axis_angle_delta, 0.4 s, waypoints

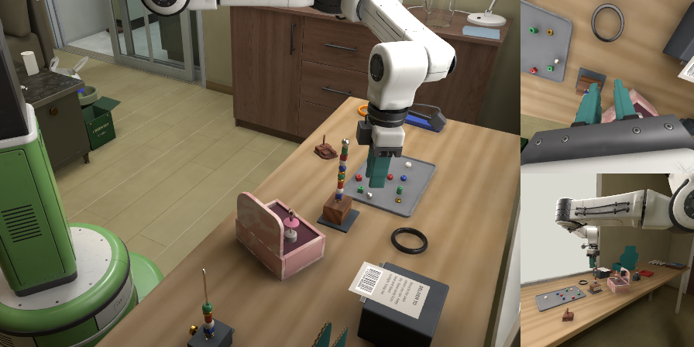R 573 -494 915, -1 0 -100, -44 -90 0, 24. Base. Camera 60 -1052 1413, 36 75 -56, 90 -43 0

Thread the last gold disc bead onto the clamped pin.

position: 13.1 5.6 -8.2; rotation: -0.08 -0.99 0.12 0.2
